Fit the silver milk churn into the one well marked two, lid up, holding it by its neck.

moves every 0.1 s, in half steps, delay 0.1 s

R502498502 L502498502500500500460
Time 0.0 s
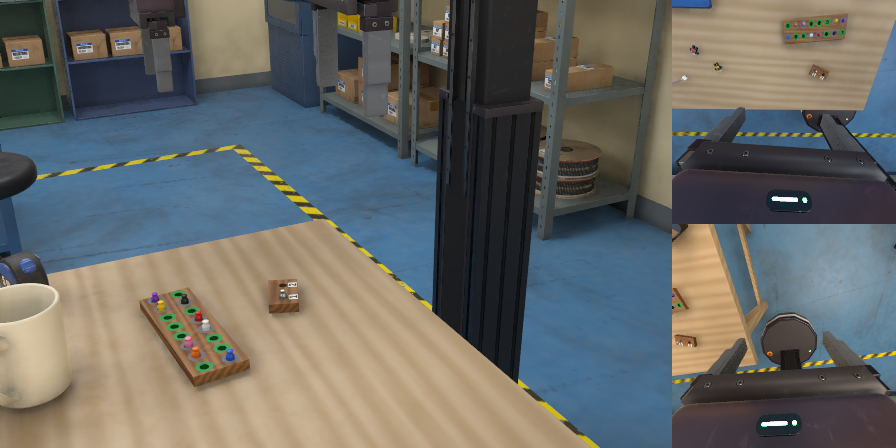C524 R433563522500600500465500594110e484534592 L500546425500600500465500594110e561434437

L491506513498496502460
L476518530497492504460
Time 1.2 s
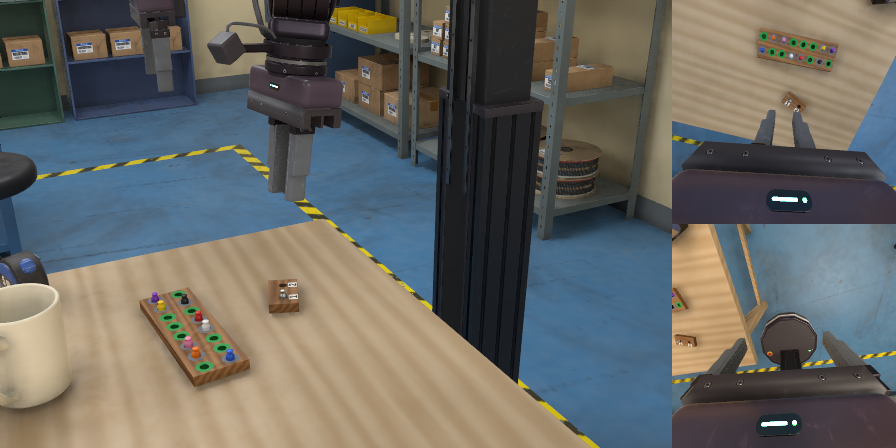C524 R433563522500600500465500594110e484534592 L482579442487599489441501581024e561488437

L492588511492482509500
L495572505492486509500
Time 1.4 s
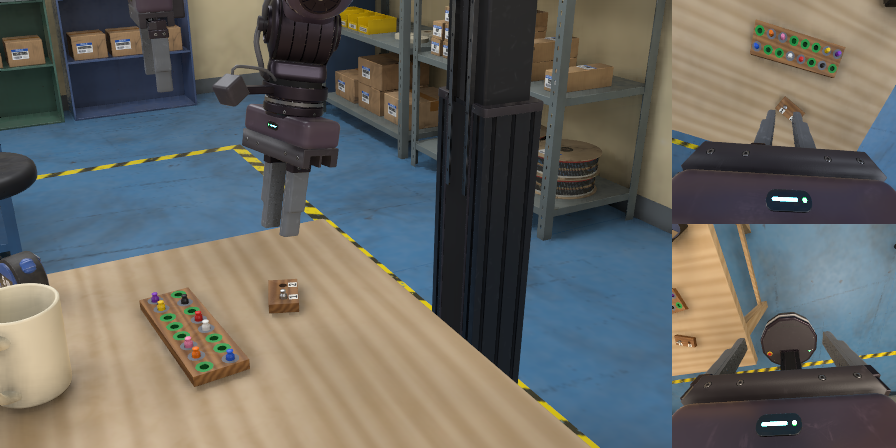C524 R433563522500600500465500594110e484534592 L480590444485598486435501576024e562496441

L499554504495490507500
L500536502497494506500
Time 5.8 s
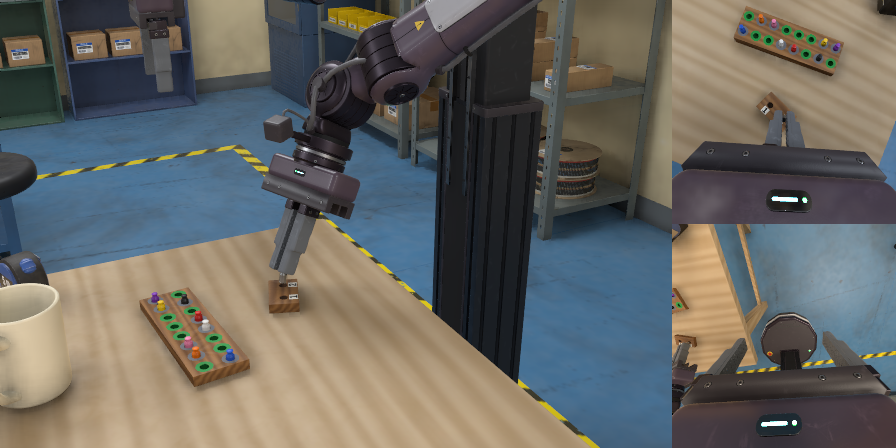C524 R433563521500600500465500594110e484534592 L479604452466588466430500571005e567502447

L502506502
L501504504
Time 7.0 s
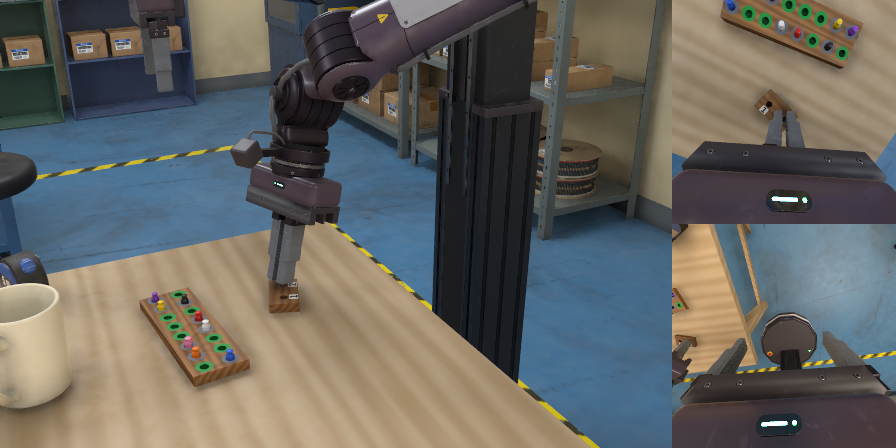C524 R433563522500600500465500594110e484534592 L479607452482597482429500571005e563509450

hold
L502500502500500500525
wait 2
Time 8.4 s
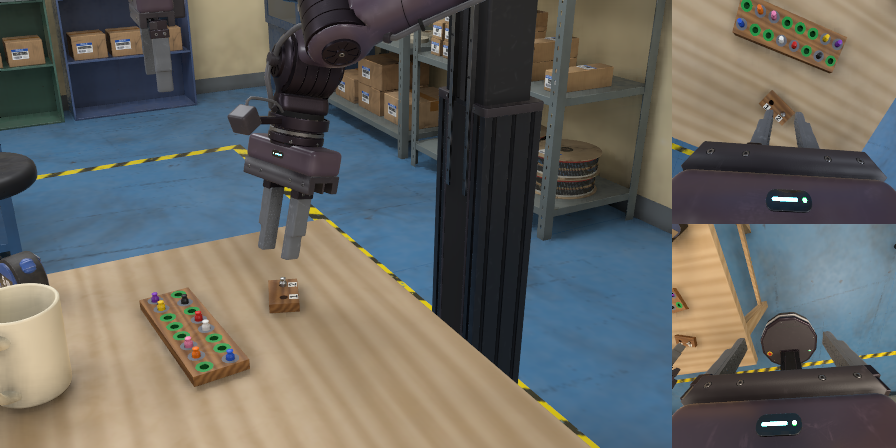C524 R433563521500600500465500594110e484534592 L479596452481597482429500571030e564505447

L502458502
L502486500
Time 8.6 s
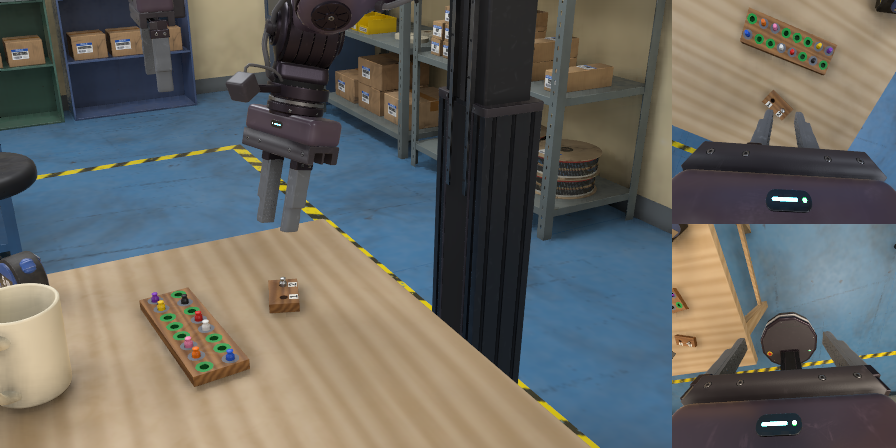C524 R433563521500600500465500594110e484534592 L479588452481597482429500571030e564502445

hold
hold
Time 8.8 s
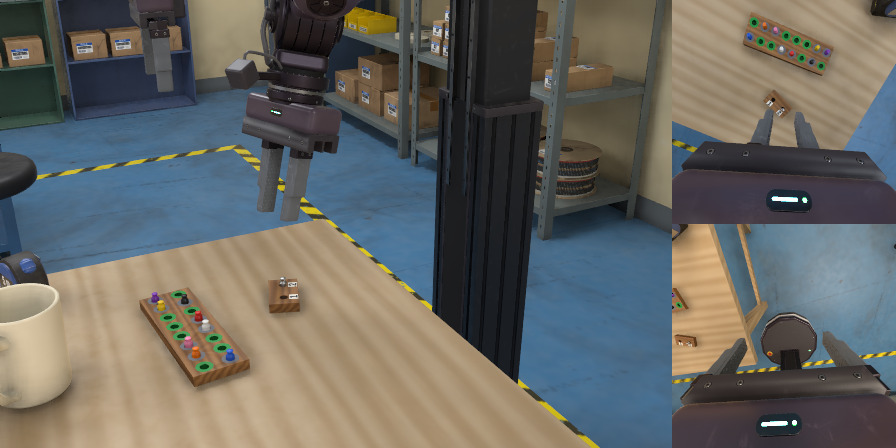C524 R433563522500600500465500594110e484534592 L479586452482597482429500571030e564502445

hold
hold
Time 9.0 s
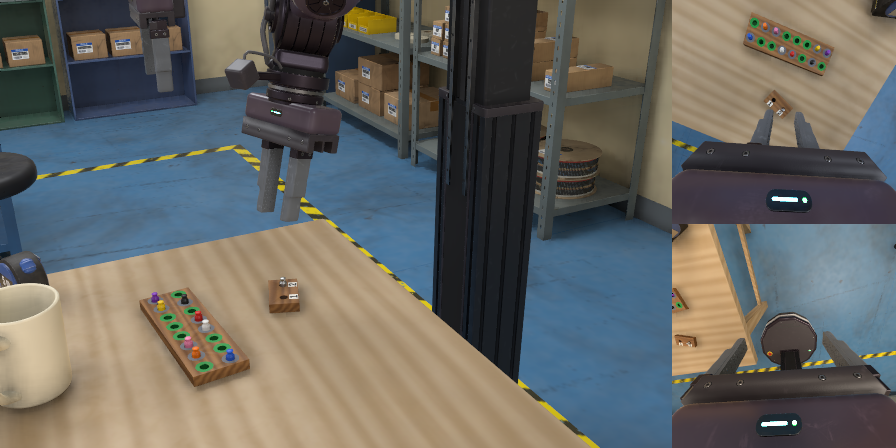C524 R433563521500600500465500594110e484534592 L479586451482597482429500571030e564502445

hold
hold
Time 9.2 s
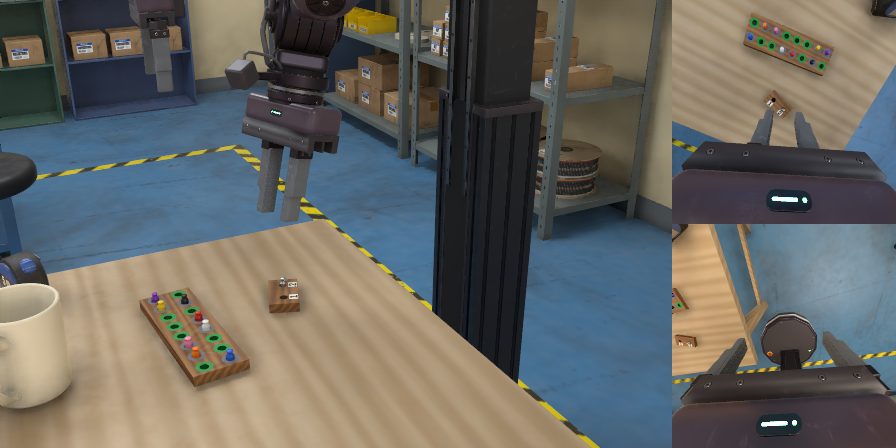C524 R433563521500600500465500594110e484534592 L479586451482597482429500571030e564502445

hold
hold
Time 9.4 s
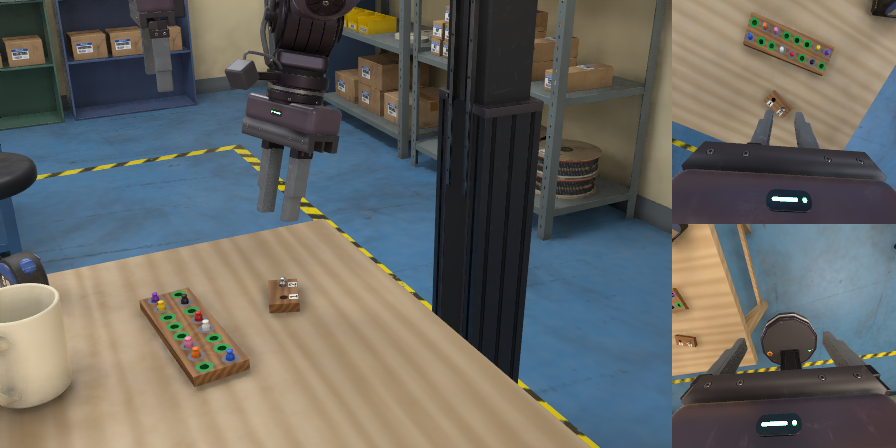C524 R433563521500600500465500594110e484534592 L479586452482597482429500571030e564502445

hold
hold
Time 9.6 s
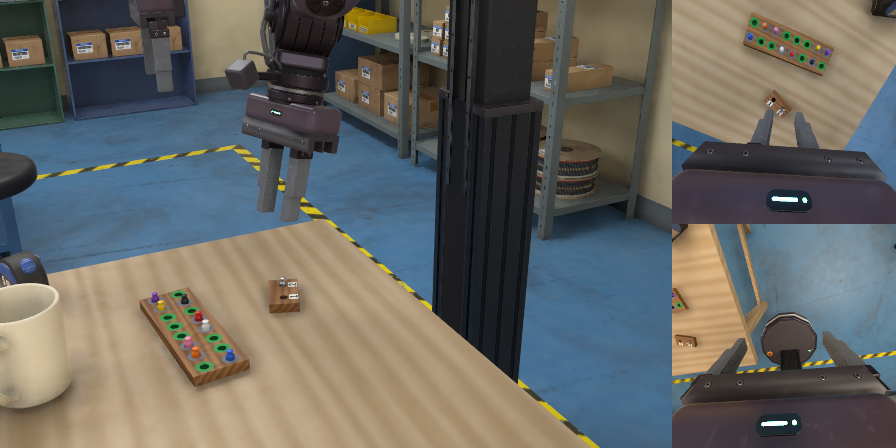C524 R433563521500600500465500594110e484534592 L479586451482597482429500571030e564502445

done
